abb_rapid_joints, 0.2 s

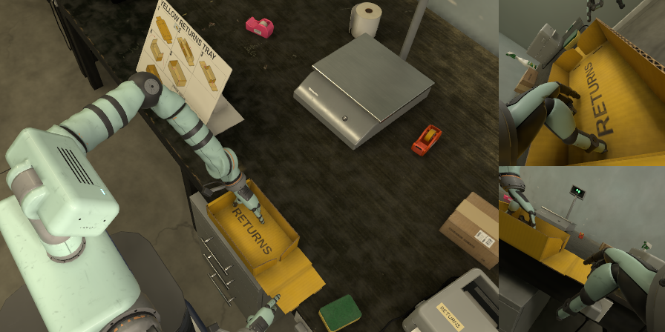R joints -3 65 -49 131 -27 -46 122, 330 -210 833, 38 37 -85, 92 -3 40, 61, tips 12 -11 103, 13 89 104, 5 37 63. L joints 87 38 -116 89 99 -8 -7, 470 50 810, 1 -1 -100, -34 94 -1, 61, tips 13 11 101, 13 -89 103, 5 -36 63. Torso joints 281. Base. Camera 87 -472 2062, 32 44 -84, 81 -59 0
T_ROB_R: MoveAbsJ [-2.9,65.0,-48.7,130.9,-27.5,-46.3,122.0], vmax, fine, tool0;
T_ROB_R: g_MoveTo 61.4;
T_ROB_R: Set_thumb [12.4,-11.1,103.0];
T_ROB_R: Set_index [13.2,88.8,103.7];
T_ROB_R: Set_middle [4.9,36.8,62.7];
T_ROB_L: MoveAbsJ [87.2,38.4,-116.5,88.8,99.2,-8.1,-7.4], vmax, fine, tool0;
T_ROB_L: g_MoveTo 60.8;
T_ROB_L: Set_thumb [13.1,11.0,101.3];
T_ROB_L: Set_index [13.1,-88.8,103.4];
T_ROB_L: Set_middle [5.1,-36.1,62.7];
Set_torso [280.8];
Set_base [0.0,0.0,0.0];

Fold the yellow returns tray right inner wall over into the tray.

T_ROB_R: MoveAbsJ [-10.4,55.9,-47.8,122.7,-44.6,-43.7,130.9], vmax, fine, tool0;
T_ROB_R: Set_thumb [12.5,-11.7,103.2];
T_ROB_R: Set_index [13.0,89.2,104.5];
T_ROB_R: Set_middle [4.9,36.7,62.7];
T_ROB_L: MoveAbsJ [86.2,37.9,-116.3,87.8,99.7,-8.6,-7.9], vmax, fine, tool0;
T_ROB_L: g_MoveTo 45.7;
T_ROB_L: Set_thumb [15.0,6.8,102.3];
T_ROB_L: Set_index [13.5,-74.3,106.4];
T_ROB_L: Set_middle [5.1,-36.1,63.0];
Set_torso [279.7];
Set_base [-0.1,0.0,0.0];
